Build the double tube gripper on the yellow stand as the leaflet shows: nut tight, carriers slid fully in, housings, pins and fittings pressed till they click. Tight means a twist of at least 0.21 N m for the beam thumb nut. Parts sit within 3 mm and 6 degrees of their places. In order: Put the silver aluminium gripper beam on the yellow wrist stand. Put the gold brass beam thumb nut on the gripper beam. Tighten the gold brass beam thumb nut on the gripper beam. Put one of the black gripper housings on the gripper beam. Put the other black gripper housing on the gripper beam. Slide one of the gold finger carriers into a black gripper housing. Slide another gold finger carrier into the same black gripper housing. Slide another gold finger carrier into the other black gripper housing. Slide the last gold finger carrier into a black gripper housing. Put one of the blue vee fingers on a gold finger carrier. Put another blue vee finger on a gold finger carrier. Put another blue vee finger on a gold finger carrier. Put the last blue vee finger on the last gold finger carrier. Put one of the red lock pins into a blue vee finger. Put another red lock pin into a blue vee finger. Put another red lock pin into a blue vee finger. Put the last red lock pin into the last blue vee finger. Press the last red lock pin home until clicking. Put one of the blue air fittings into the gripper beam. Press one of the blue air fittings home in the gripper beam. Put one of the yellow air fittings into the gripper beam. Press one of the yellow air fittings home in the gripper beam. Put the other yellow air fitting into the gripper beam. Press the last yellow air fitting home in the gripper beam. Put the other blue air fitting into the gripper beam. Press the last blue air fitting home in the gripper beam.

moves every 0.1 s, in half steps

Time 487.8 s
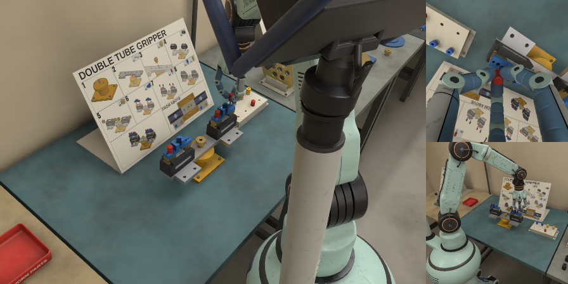C543 R528674486500600500439500421008t500489646i511507646m490506646e549565414

R502508499
R502510499
R500512500
R500512500
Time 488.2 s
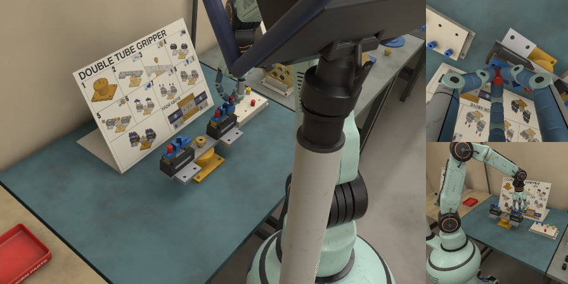C543 R528676486500600500439500421008t500489646i511507646m490506646e549565415

R500512500
R500512500
R500514500
R500514500
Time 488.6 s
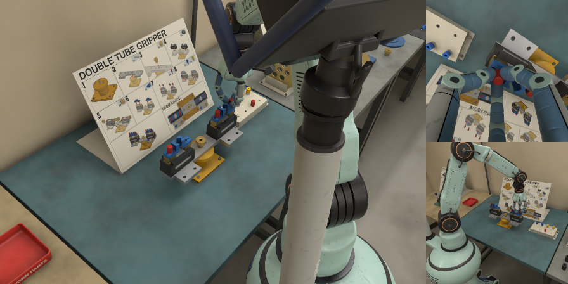C543 R528678486500600500439500421008t500490646i511507646m490506646e548566417

R500512500
R500514500
R500518500
R500520500
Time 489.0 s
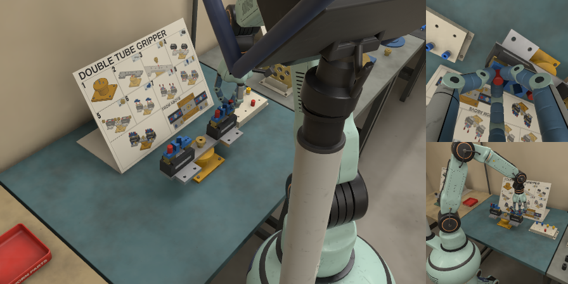C543 R528680486500600500439500421008t500490646i511507646m490506646e548566417

R500516500
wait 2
R500504500t500507496i489494494m511495494
R500498500t500499500i499500500m501500500
R500498500t500498500i502501500m498501500
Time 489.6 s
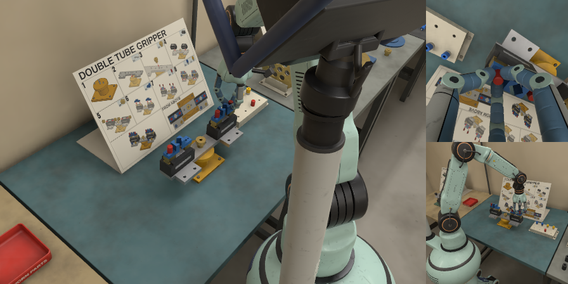C543 R528680486500600500439500421008t500489646i512507646m489506646e548567417

R500496500t500496500i503502500m497502500
R500490500
R501486504t500500499i500500499m500500499
R509488514t500496500i503502500m497502500
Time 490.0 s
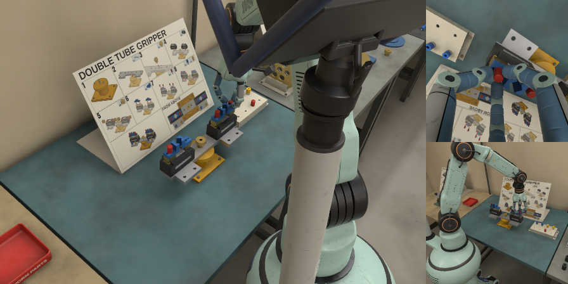C543 R528678486500600500439500421015t500485646i514508646m487508646e548566417

R517496528i502501500
R531512551t500495501i502501501m496502501
R541528571
R547538582
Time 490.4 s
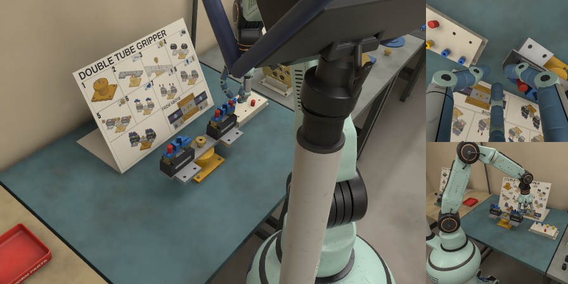C543 R535680496500600500439500421023t500481646i517510647m483510646e549570425

R550544583
R550548583
R547552582
R545554576
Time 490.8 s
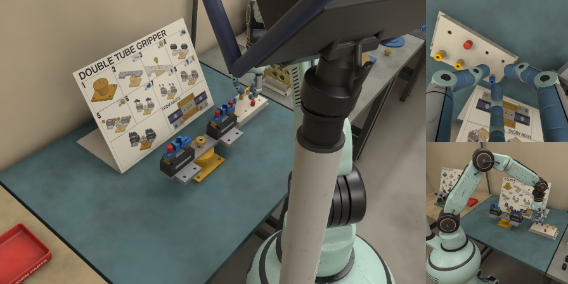C543 R545690514500600499439499421023t500480646i517510647m483510647e552581441

R540552567502502499500
R528544548
R515534527
R506518511
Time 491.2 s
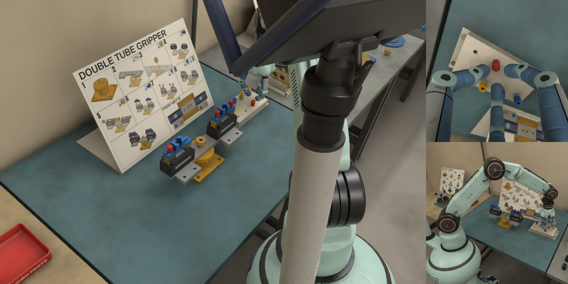C543 R552700525500600499439500421023t500480646i517510647m483510647e555591451

hold
hold
R500500500
R500504500
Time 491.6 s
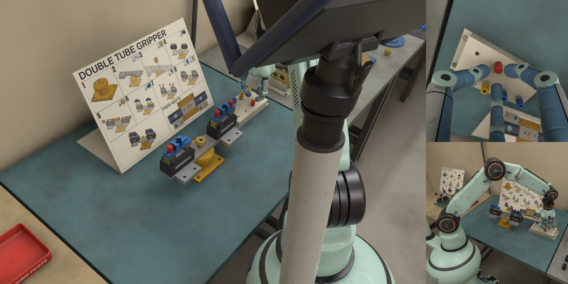C543 R552701525500600500438500421023t500480646i517510647m483510647e555592451

R498516501
R498528501
R499534503
R501530502
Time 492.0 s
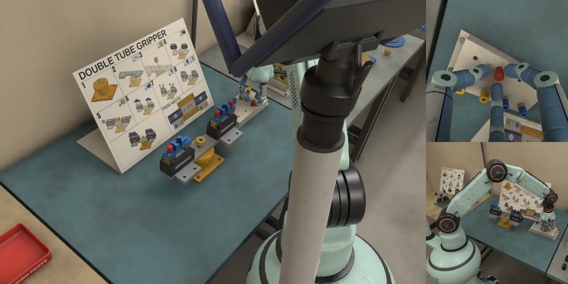C543 R552706525500600500438500421023t500480646i517510647m483510647e554594453

R500518500
hold
hold
Rt500504500i495497500m505498500
hold
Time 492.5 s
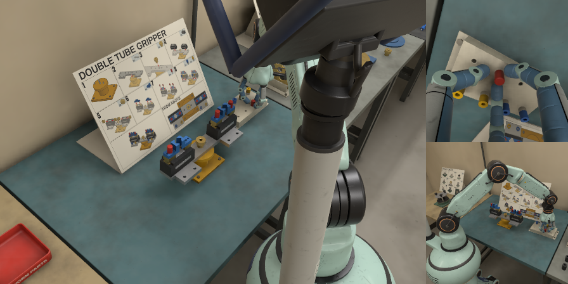C543 R552708525500600500438500421022t500481646i516509647m483509647e554595454

Rt500504501i495497500m505497500
Rt500504501i495497500m505497500
Rt500505500i499500499m501499499
Rt500506499m500500499
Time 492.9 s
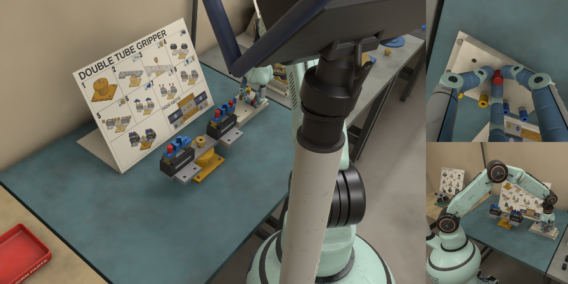C543 R552708525500600500438500421012t500487647i513507648m487507647e554595454

Rt500506500
Rt500502499i495497498m505497498
Rt500506496i488492494m512493494
Rt500510493i482489489m519489489
